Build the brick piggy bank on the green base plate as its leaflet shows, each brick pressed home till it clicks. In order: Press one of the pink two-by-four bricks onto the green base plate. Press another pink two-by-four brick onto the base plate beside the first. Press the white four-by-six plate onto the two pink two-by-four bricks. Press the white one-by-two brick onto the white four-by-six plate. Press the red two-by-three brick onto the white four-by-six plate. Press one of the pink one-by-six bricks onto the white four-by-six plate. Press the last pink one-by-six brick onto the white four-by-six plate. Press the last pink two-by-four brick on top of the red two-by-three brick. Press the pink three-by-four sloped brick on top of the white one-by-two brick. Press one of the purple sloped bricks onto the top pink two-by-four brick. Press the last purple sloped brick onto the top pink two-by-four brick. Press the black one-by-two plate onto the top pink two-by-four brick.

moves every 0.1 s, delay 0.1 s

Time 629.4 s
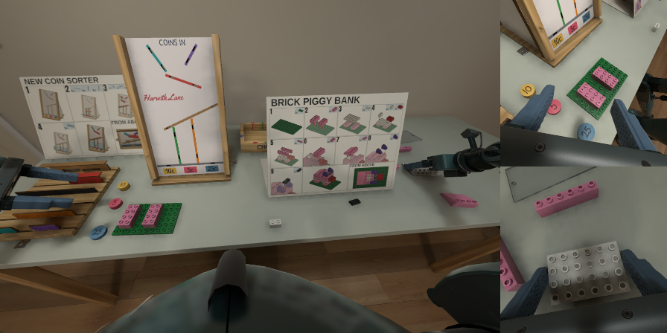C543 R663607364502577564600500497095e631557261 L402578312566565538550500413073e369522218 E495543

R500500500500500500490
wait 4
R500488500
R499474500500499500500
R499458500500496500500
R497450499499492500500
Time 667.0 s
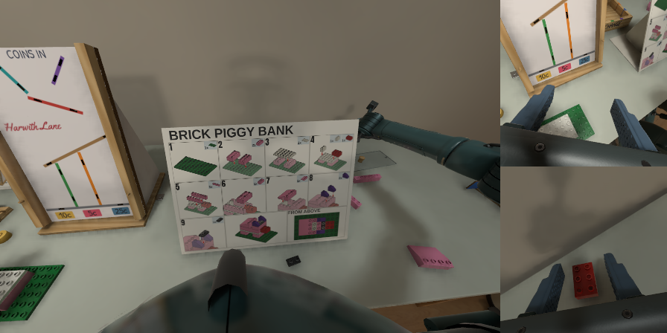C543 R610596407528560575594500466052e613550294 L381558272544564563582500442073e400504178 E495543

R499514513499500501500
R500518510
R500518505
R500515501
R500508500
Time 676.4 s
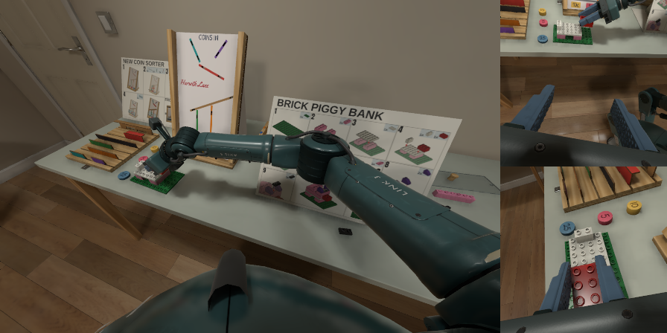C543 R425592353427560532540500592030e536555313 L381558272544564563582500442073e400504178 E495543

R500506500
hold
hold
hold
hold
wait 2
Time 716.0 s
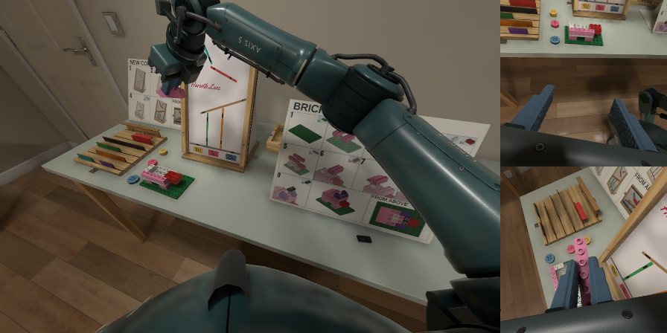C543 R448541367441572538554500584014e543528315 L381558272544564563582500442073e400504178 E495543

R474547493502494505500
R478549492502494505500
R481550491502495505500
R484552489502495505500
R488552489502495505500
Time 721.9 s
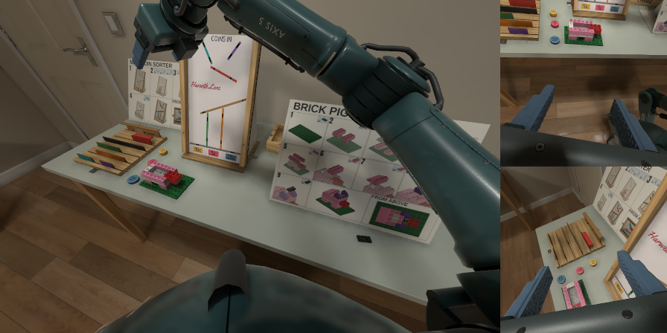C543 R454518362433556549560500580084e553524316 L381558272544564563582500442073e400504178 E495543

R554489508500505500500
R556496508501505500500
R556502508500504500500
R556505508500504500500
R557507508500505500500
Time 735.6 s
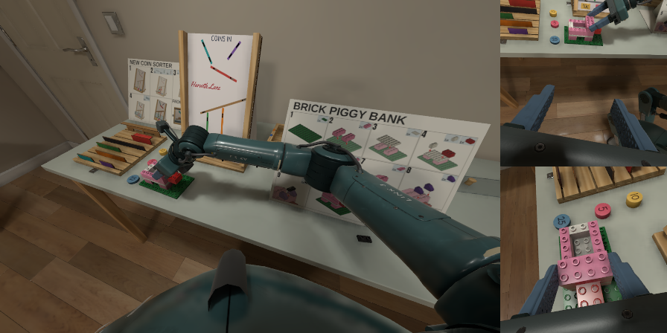C543 R434594350434569529540499592062e542561313 L381558272544564563582500442073e400504178 E495543

hold
hold
hold
hold
R500493500
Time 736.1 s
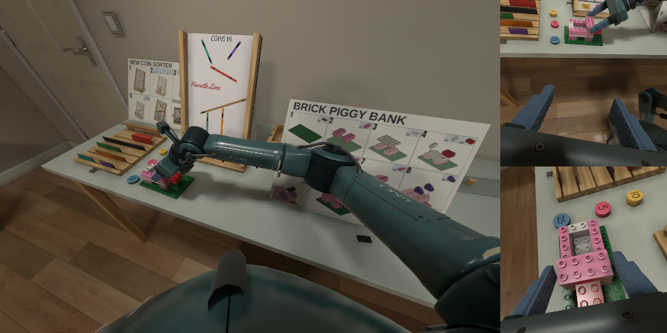C543 R434595350434569529540499592073e542561313 L381558272544564563582500442073e400504178 E495543

R500486500
R500484500
R500487501500500500464
hold
hold
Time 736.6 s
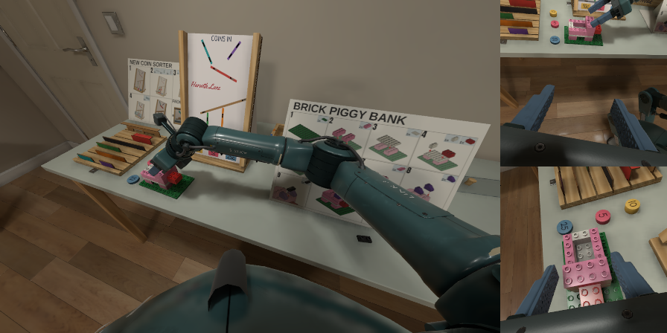C543 R434588350433569529540499592064e542559314 L381558272544564563582500442073e400504178 E495543

R500502500
R500503500
R500503500
R500502500
R499502500
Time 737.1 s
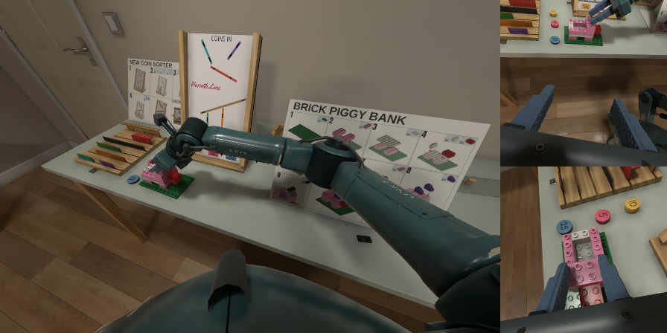C543 R434589350434569529540499592037e542559314 L381558272544564563582500442073e400504178 E495543

R500503500
R500505500
R501508500499500499500
R502511500498500498500
R503516501
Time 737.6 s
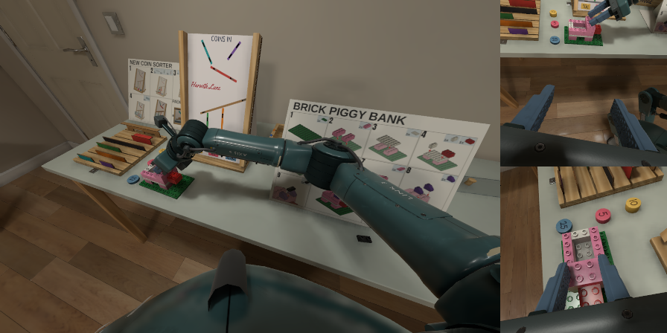C543 R433591350433569529539499592037e542559314 L381558272544564563582500442073e400504178 E495543

R504521501497501497500
R505524501497501495500
R505525501
R505524500
R504517500497501497500
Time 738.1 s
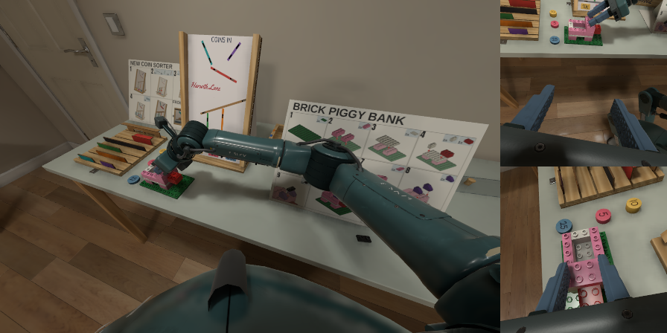C543 R433591351433568529539499592037e542560314 L381558272544564563582500442073e399504178 E495543

R503510500498501497500
R502505500498500498500
R501499499499500499500
R501495500
R500491500
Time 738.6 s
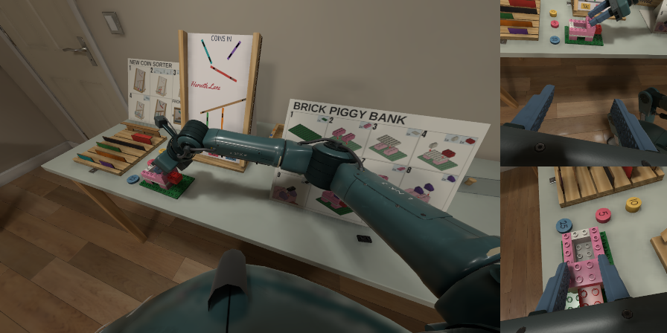C543 R434590350433569529539499592037e542560313 L381558272544564563582500442073e400504178 E495543

R500493500
hold
hold
R500488500
R501474500
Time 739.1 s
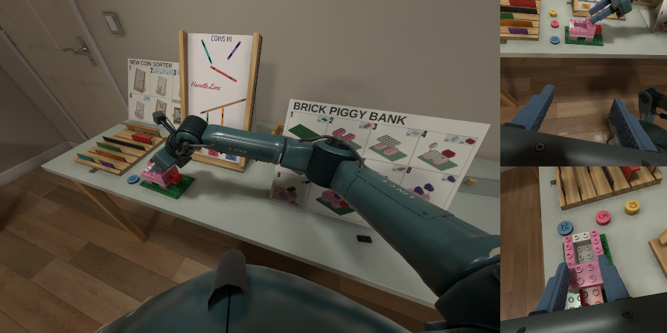C543 R434588350434569529539499592037e542558314 L381558272544564563582500442073e400504178 E495543

R503460499
R508453498
R520455493
R532465489
R543483484
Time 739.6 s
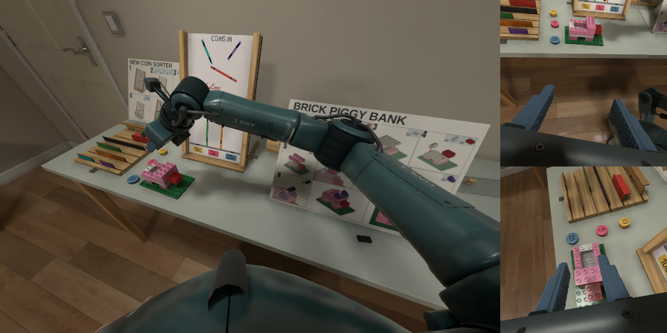C543 R440566347433569529539499592037e546548316 L381558272544564563582500442073e400504178 E495543

R549498481
R550506480
R546506481
R535505485
R523504491
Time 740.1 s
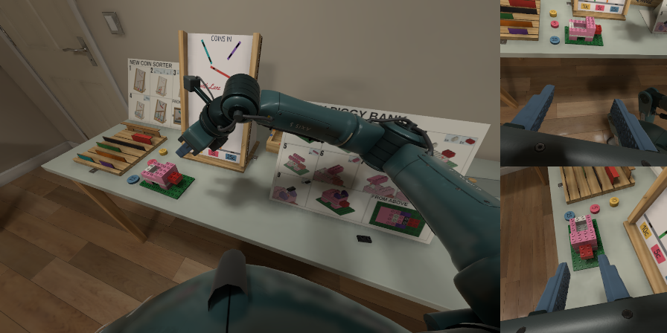C543 R464565338433568529539499592037e570550316 L381558272544564563582500442073e400504178 E495543

R512503495
hold
R500501500
hold
hold
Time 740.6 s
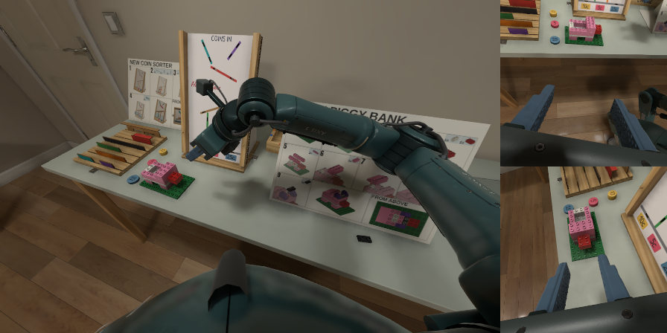C543 R468566336433569529539499592037e576551315 L381558272544564563582500442073e400504178 E495543

hold
B500501497
B500504490
B500508480
B500513469
B500518458
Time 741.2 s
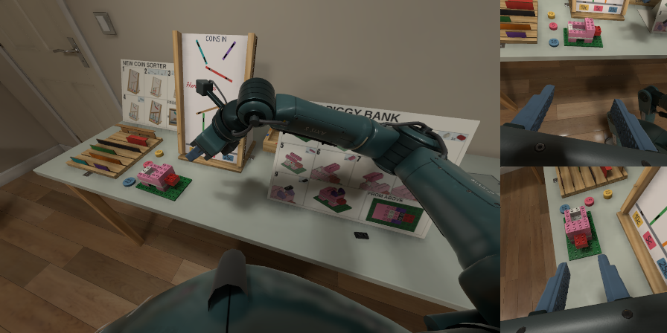C543 R468566336433569529539500592037e576551316 L381558272544564563582500442073e401504177 E495543

B501523448
B501526440
B501528434
B502530428
B502533423
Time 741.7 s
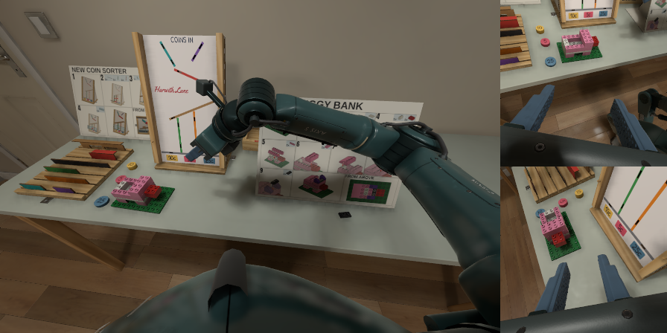C543 R468566336433569529539500592037e575551317 L381558272544564563582500442073e403504175 E495543

B502534420
B502535419
B502534420
B502533422
B502531425
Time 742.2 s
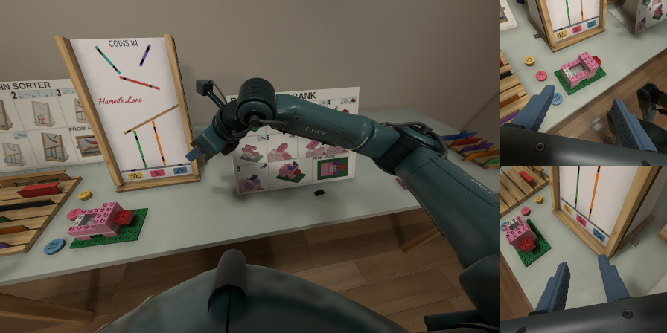C543 R468566336433569529539500592037e575551317 L381558272544564563582500442073e403504175 E495543

B502530429
R500500500 B502527436
B501524443
B500521451
B500517461
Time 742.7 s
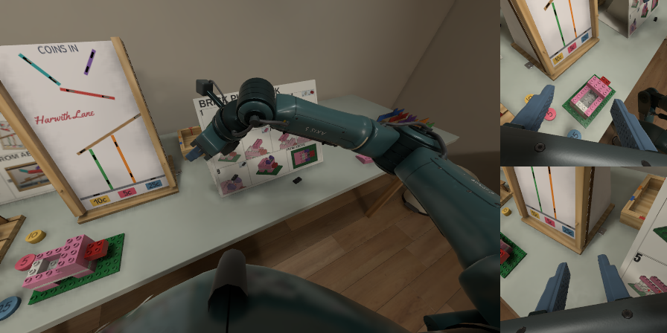C543 R468566336433569529539500592037e576551316 L381558272544564563582500442073e402504176 E495543

B500512472
B500507482
hold
hold
hold
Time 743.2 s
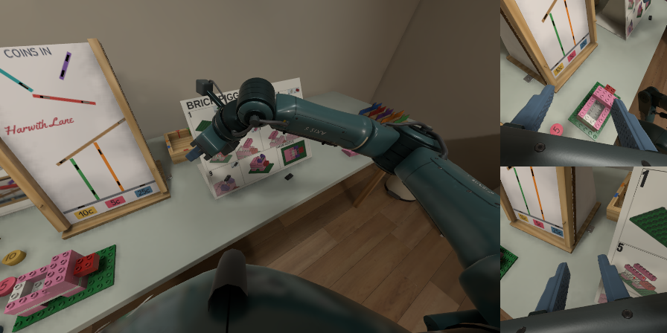C543 R468566336433569529539500592037e576551315 L381558272544564563582500442073e400504178 E495543

R511502502500502500540 B500500499
R524505504500503500540
R538507506500505500540
R546508508500507500536
R550510508500508500500
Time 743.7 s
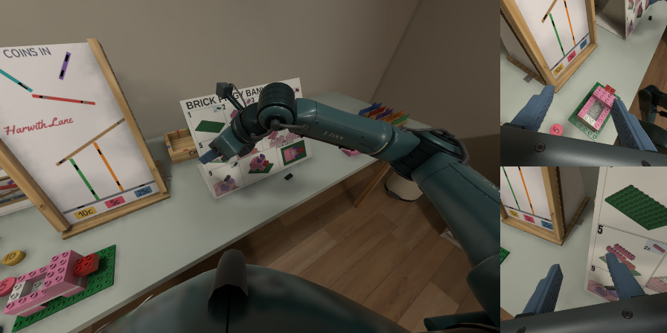C543 R480568338435569533544499590061e584552312 L381558272544564563582500442073e400504178 E495543

R552510509500508500500
R553511509500508500500
R553511510500509500500e542498469
R553510512500509499500
R553509514499508499500
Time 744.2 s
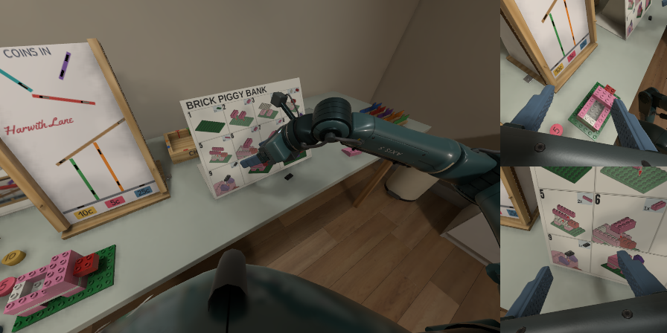C543 R508573342441568543558499581084e608554298 L381558272544564563582500442073e400504178 E495543

R552510515499508500500
R552510518500508500500
R551509519500508500500
R551508521500509500500
R550509522500509500500
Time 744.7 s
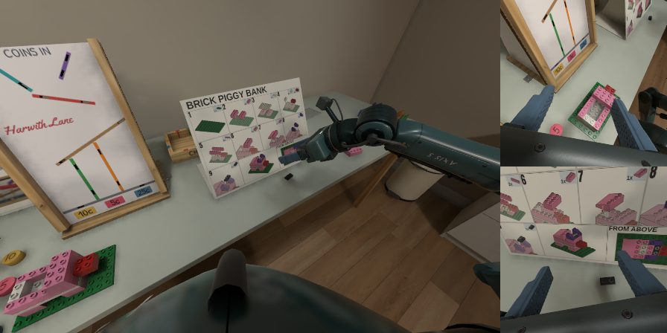C543 R535578351447568550569500572084e623552280 L381558272544564563582500442073e400504178 E495543

R550509523500509499500
R550509524500509499500
R549507525500508500500
R550508527500508500500
R548508527501508500500
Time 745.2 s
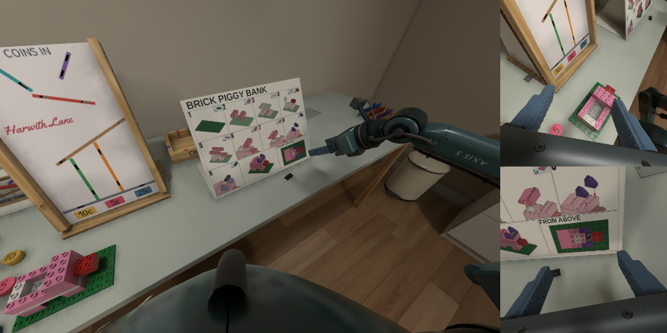C543 R562582363456568558580500561084e629550270 L381558272544564563582500442073e400504178 E495543

R548509527500509499500e501498498
R549508527500509499500e500497501
R548508528500509500500
R548510527500509500500
R548512527500509500500
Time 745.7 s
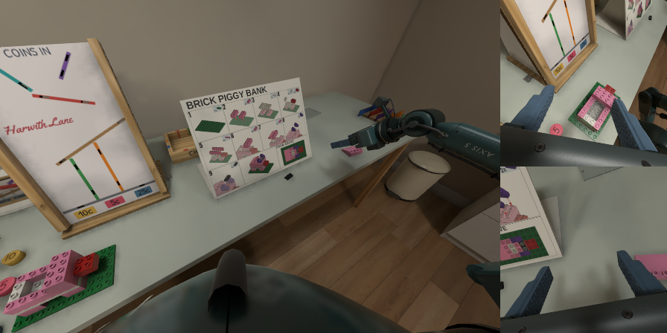C543 R588586377465568564588501547084e629549270 L381558272544564563582500442073e400504178 E495543

R546513526500508499500
R543515524500508499500
R536517520501507500500
R524518514501505500500
R513517507500504499500
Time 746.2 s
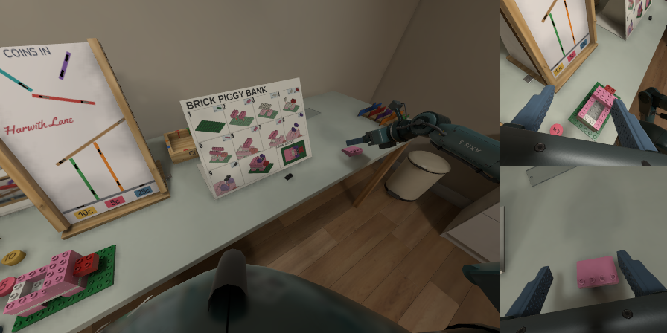C543 R610594389474568569594501535084e626553276 L381558272544564563582500442073e400504178 E495543

R504510503
hold
hold
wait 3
R499499500
hold
